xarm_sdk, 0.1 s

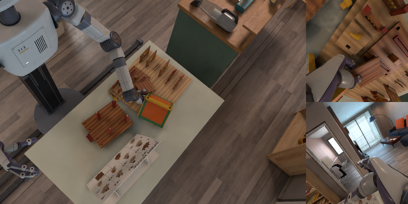R 507 -299 619, 60 74 -30, 80 -58 14, 96, tips 15 -12 123, 21 106 124, 4 106 125, -13 107 122, -28 104 102. L 511 389 52, 11 93 -36, -4 36 93, 1, tips 17 -41 124, 21 -58 124, 5 -56 122, -10 -40 66, -22 -39 60. Base. Camera 838 -230 1581, -15 36 -92, 76 64 13
right.set_servo_cartesian([507.1, -299.1, 618.7, 154.9, -70.6, 77.7])
right.set_gripper_position(850)
right.move_thumb(14.9, -12.0, 123.1)
right.move_index(21.1, 105.6, 124.2)
right.move_middle(3.9, 106.3, 125.3)
right.move_ring(-12.5, 106.7, 121.6)
right.move_little(-28.1, 104.4, 102.2)
left.set_servo_cartesian([510.6, 388.5, 52.0, 110.9, 4.2, 174.8])
left.set_gripper_position(5)
left.move_thumb(16.6, -41.4, 123.8)
left.move_index(21.2, -58.0, 123.9)
left.move_middle(4.8, -56.1, 122.2)
left.move_ring(-9.7, -40.2, 66.0)
left.move_little(-21.6, -39.4, 59.9)
base.move(0.0, 0.0, 0.0)

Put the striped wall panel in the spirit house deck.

right.set_servo_cartesian([507.3, -299.1, 618.6, 155.0, -70.7, 77.5])
left.set_servo_cartesian([510.7, 388.3, 51.6, 110.9, 4.2, 174.8])
left.set_gripper_position(0)
left.move_thumb(17.6, -63.8, 113.3)
left.move_index(20.6, -50.0, 120.8)
left.move_middle(4.7, -47.6, 117.7)
left.move_ring(-9.8, -39.5, 66.1)
left.move_little(-21.3, -39.6, 60.1)
base.move(0.0, 0.2, 0.0)
